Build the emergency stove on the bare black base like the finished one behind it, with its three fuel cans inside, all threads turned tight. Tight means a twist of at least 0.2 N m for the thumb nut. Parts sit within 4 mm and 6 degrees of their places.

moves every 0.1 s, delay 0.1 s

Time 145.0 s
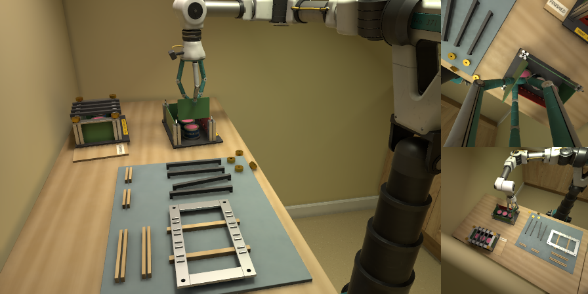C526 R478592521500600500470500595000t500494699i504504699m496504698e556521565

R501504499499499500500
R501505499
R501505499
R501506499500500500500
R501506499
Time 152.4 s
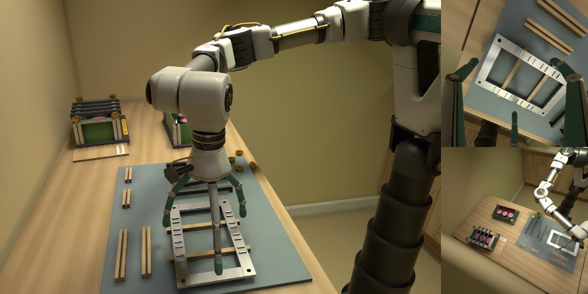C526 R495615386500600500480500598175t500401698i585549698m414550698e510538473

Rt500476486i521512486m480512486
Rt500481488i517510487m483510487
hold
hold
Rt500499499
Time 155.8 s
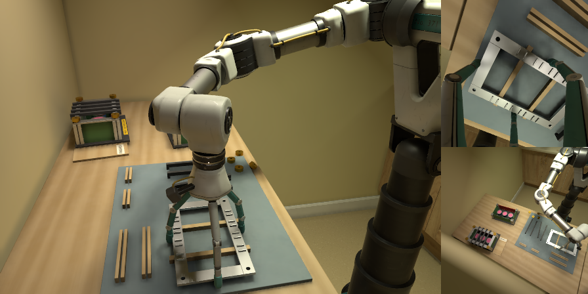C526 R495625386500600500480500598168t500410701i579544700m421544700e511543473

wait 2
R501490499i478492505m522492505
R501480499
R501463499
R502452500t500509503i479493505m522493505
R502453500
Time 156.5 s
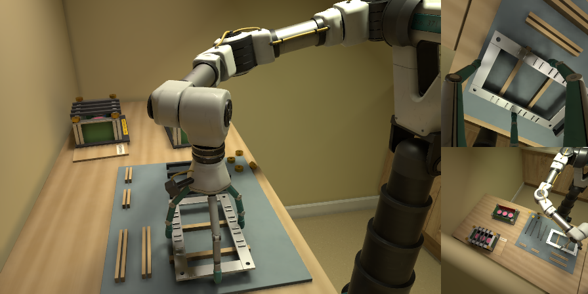C526 R495620386500600500480500598168t500410701i579545700m421545700e511541474

R502461500
R501476499t500508502i477492505m522492505
hold
hold
Ri477493505m523493505
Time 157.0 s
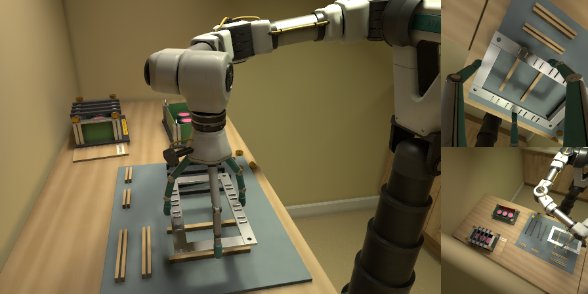C526 R495607386500600500480500598168t500411701i579546700m421545700e509534474

hold
hold
R501490503
R500482510
R497478528t500506501i476494505m523494505
R495480548
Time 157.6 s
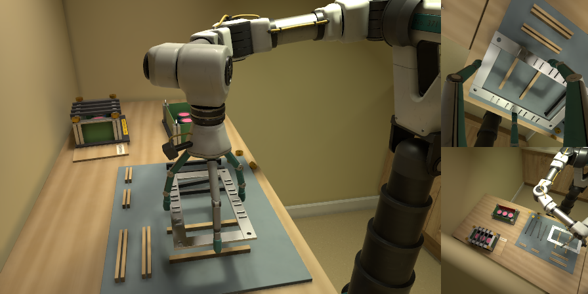C526 R494604388500600500480500598168t500411701i579546700m421546700e509533475

R492485567
R490488578501499500500m524494505
R489490584501498500500t500505502
R489491585
R490492585501498500500
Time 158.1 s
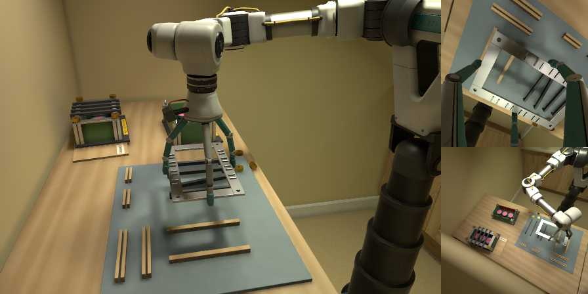C526 R489598421500600499479500598168t500411701i579547700m421546700e512530507

R490492585501498500500t500505501i476494505m525494505
R490492585501498500500
R489492585501498500500t500504501
R489492585501498500500
R490492585501498500500
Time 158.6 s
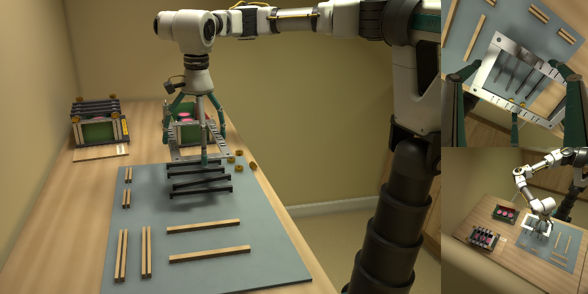C526 R485596456499600499476501597169t500411701i579547700m421546700e525527536

R490491585501498500500
R489491585501498500500i475493505e542489546
R489491585501498500500e541487541
R489491585502498500500
R489491585502498500500
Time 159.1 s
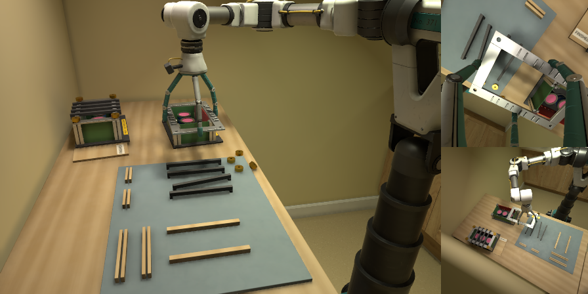C526 R480593492500600499473501596169t500411701i579546700m421546700e543523556

R489491585
R489494585501498500500
R490498583
R491507574
R493516560
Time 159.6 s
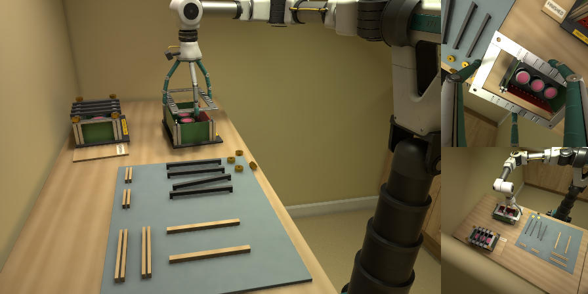C526 R475592525500600500471500596169t500411701i579547700m421546700e554521564

R496521539
R499521521
R500514508
hold
hold
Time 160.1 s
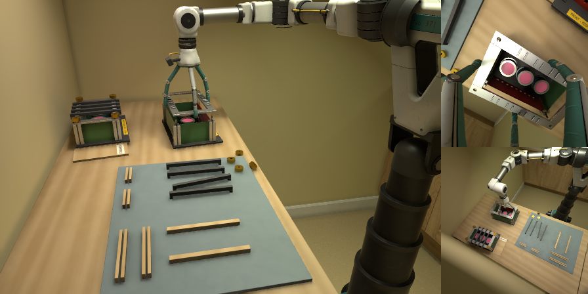C526 R473601538500600500471500596169t500411701i579546700m421546700e558522566

hold
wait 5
R502496498
hold
hold
hold
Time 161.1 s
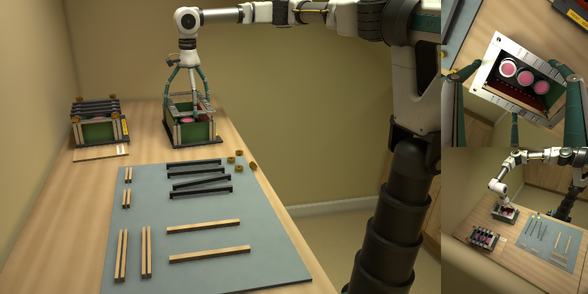C526 R473600538500600500471500596169t500411701i579546700m421546700e558522566

hold
R501498499
R501500499499499500500
R501502499
R501504499
R501505499
R502505499
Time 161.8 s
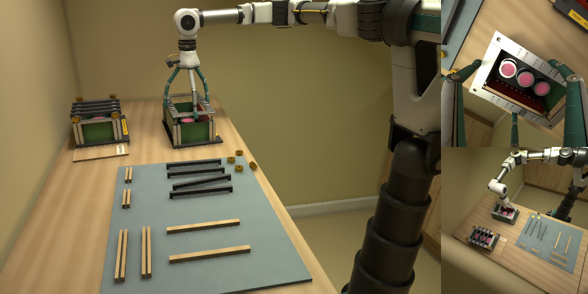C526 R473602538500600499470501595169t500411701i579546700m421546700e558522566

R502505499
R502505499
R502505499
R501505499
R501505499
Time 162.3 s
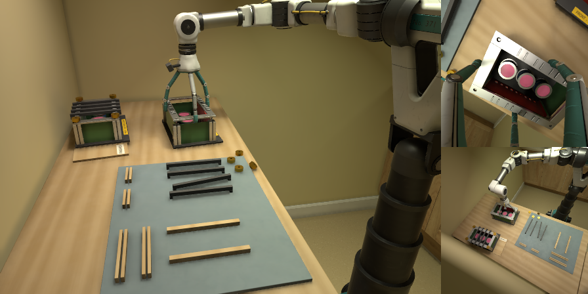C526 R473605538500600499470501595169t500411701i579546700m421546700e558523566

R501505499
R502505499
R502504499
R502504499t500503501i485496504m515496504
Rt500501500i498499501m503499501
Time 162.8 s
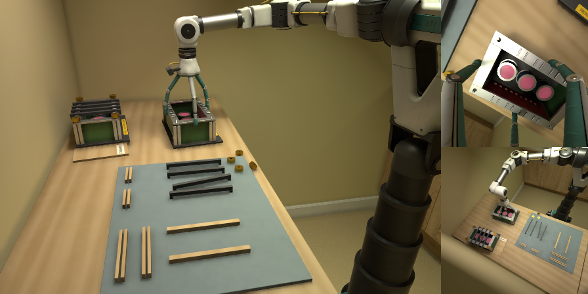C526 R473608538500600499470501595169t500410701i579547700m421546700e558523566

Rt500499500i501500500m499500500
Rt500498500i501501500m499501500
Rt500497500i501501500m499501500
Ri501501500m498502500
Rt500492496i506504497m493504497
Rt500489494i509505495m491505495
R501499499t500490495
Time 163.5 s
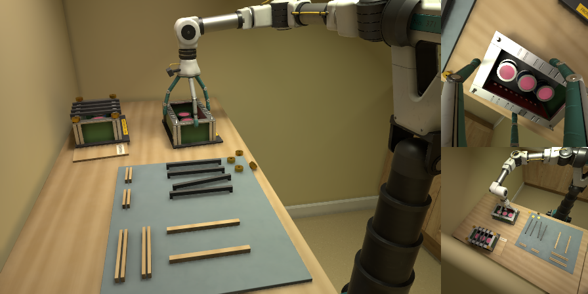C526 R473609538500600499470501595175t500403699i584550698m415550698e558523566

hold
Rt500498499
hold
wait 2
R502496499
R502493499
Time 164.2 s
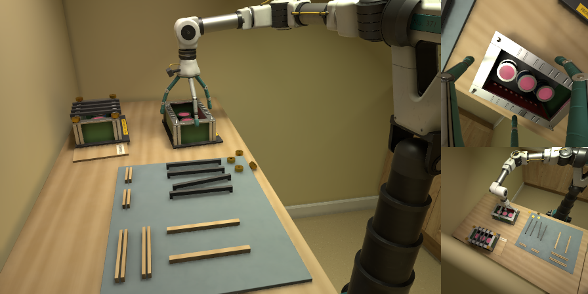C526 R473609538500600499470501595175t500395695i591553695m409553695e558523566

R502489500
R502487499
R502485499
R503483498t500502502i497498502m502498502
R505482496500499500500t500508505i492495505m507496505
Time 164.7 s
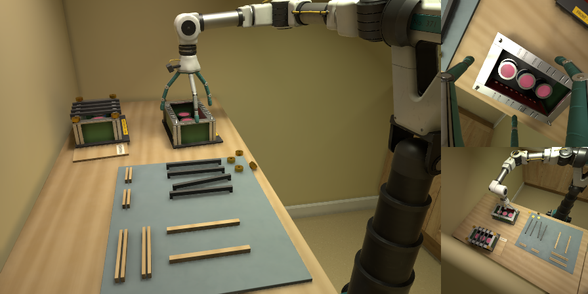C526 R473605538500600499470501595175t500395695i591553695m409553695e558523566

R507482494t500512505i489493505m511494505
R510484491500498500500t500514503i490494503m512494503
R514486489500497500500t500511501i491495501m510494501
R517489486500495500500t500511500i490494500m510494500
R520491483500492500500t500511500i491494500m510494500
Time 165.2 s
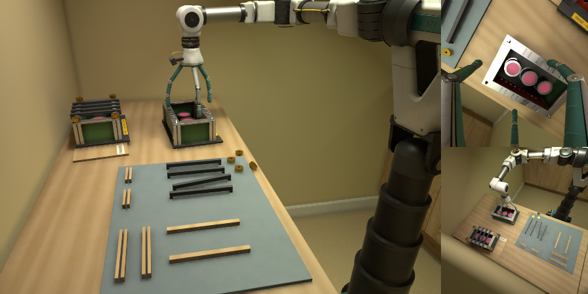C526 R477599535500600499467501594162t500413700i576544700m424544700e560521567

R523493481500490500500t500511500i491494500m510494500
R525495479500487500500t500511500i491495500m510494500
R526497479500486500500t500511500i491495500m510494500
R527499478500486500500t500511500i491495500m510494500
R526500478500486500500t500511500i491495500m510494500
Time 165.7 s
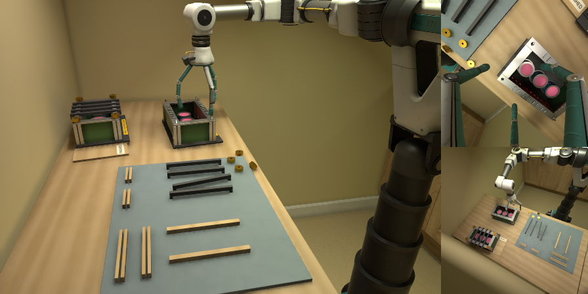C526 R486597527500600500452500588125t500431700i561535700m441534700e564520569

R526501478500486500500t500511500i490495500m510494500
R526502478500485500500t500511500i490495500m510494500
R526503478500485500500t500511500i490494500m510494500
R526504478500485500500t500511500i490494500m510494500
R526504478500486499500t500511500i490494500m510494500
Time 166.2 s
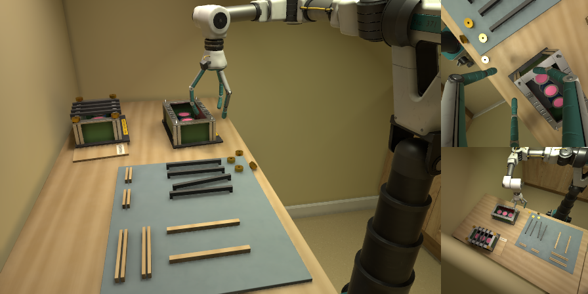C526 R497598518499600500433499575086t500451700i544526700m458524700e569519571

R526505479500486499500t500512500i490494500m510494500
R526506479500486500500t500512500i490494500m511494500
R526508479500485500500t500513500i489494500m511494500
R525510479500486500500t500506500i489494500m510495500
R524513480500486500500t500506500i495497500m505497500
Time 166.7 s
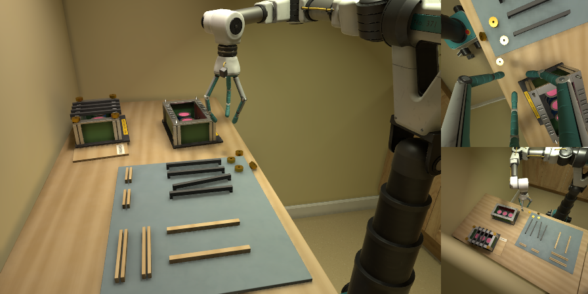C526 R506601510499600500421499561052t500469700i530518700m472516700e570519571

R522515481500488500500t500504500i495497500m503498500
R520516483500490500500t500506499i495497499m505497499
R518518485500492500500t500501500i498498500m501499500
R515518488i499499500
R511518490t500499500m498501500
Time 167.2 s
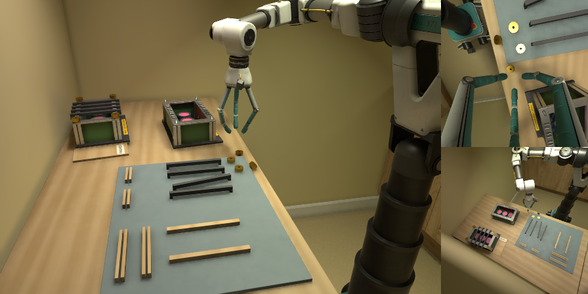C526 R515609502499600500412499547039t500473700i523513700m478512699e569520571

R508517494
R506516495
R504513497
R503511498500499500500
R502507499
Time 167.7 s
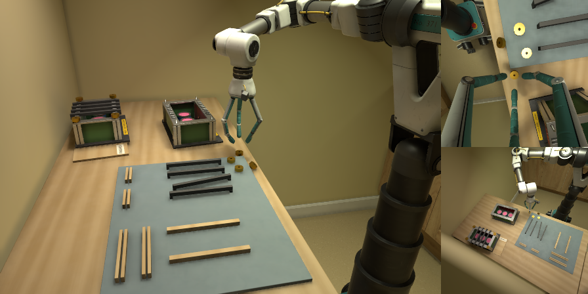C526 R517615501499600500412499547040t500474699i523513700m477513699e568521570

R501505499
R501502499
hold
hold
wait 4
R501505499
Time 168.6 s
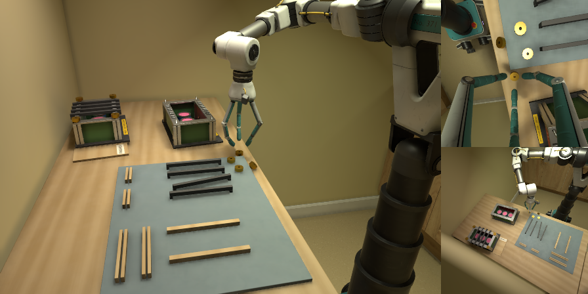C526 R517617501500600500411499546040t500474699i523513700m477513699e567522570

R501512500
R501520500
R501523500t500503500i497498500m502499500
R501521500t500505500i495497500m504498500e495501499
R501516499t500505500
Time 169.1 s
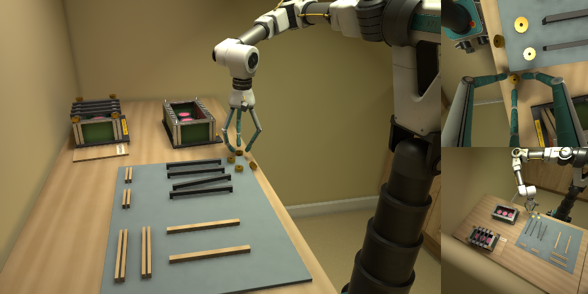C526 R517625501500600500411500546035t500476699i520512700m479512699e565524569

Rt500505500i495497500m504498500
R502504499t500505500i495497500m504498500
Rt500505500i495497500m504498500
Rt500505500i495497500m504498500
Rt500501500i498499499m501499500
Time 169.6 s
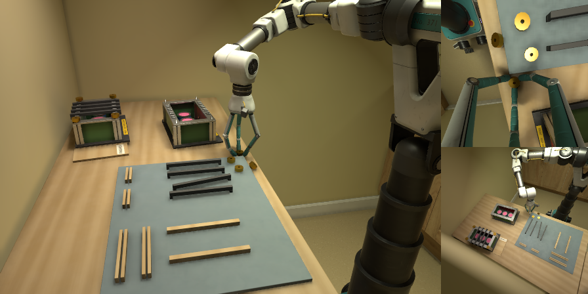C526 R517628501500600500411499546023t500483700i515508700m483510699e564524569

Rt500505498i493496497m507496498
Rt500509497i487493495m512493496
Rt500511496i485492494m515492494
Ri486492495
R501497499
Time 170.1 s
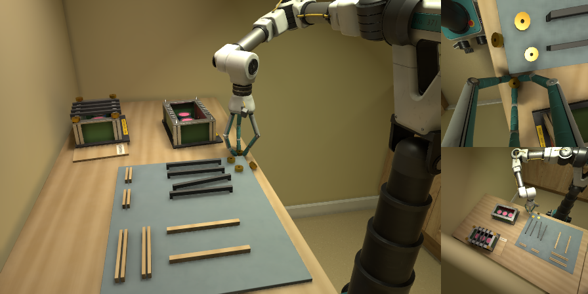C526 R517628501500600500411499546020t500484699i513508699m484510699e565524569

R501489499t500509497
R500478500i486493495m513492495
R496462504500498500500
R491449510500493499500
R480443522500484499500
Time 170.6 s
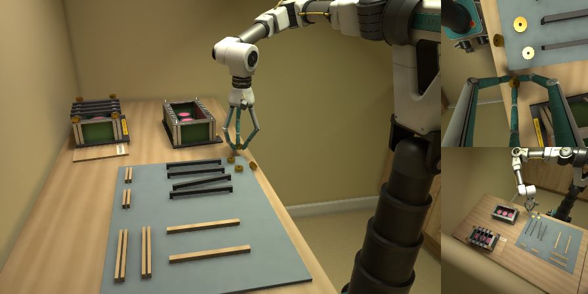C526 R515618502500600500410500544020t500484699i513508699m484509699e567521570

R469443533500474500500
R460449543500468500500
R456457547500467500500
R459471543500473500500
R466484536500481500500
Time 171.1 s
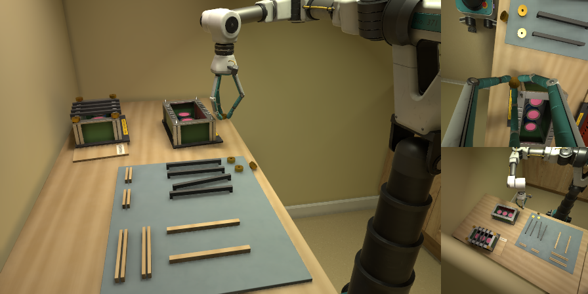C526 R501599517500600500400500509020t500485699i513508699m484509699e571518572

R477498524501489500500i486493495m514491495
R488507513
R496509505501498501500
hold
hold
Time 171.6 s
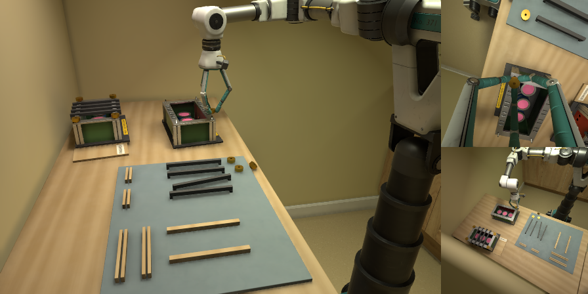C526 R493600525500600500400500496020t500484699i513508699m484509699e569519571

hold
Rm514493495
hold
hold
R501499498
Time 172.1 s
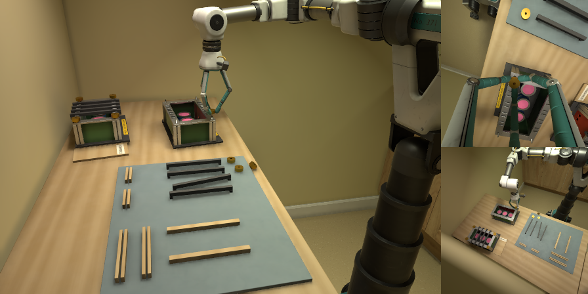C526 R493600526500600500400500496020t500484699i513508699m484509699e570518571

R501500497
R501502497
R502503497
R502504498
R502505499
R501505499
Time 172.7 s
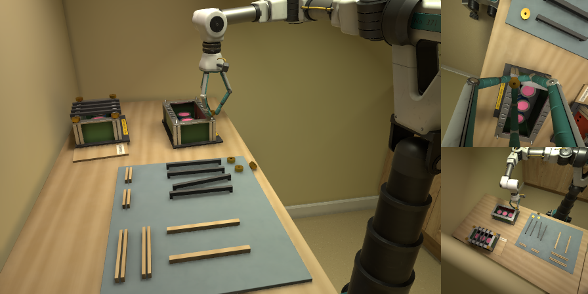C526 R493601525500600500400500496020t500484699i513508699m484510699e569519571

R501505499
R501504499
Ri486494495m515492494
hold
hold
